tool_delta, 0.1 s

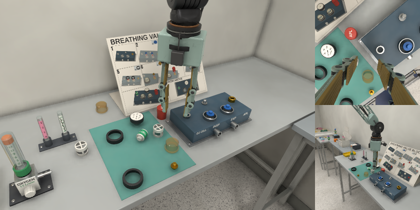R 77 399 566, 1 100 0, 96 -1 -29, 58. Base. Camera 512, 2 57 82, 100 -4 0

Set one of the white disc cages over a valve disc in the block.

R480464513501500522500 B500500500
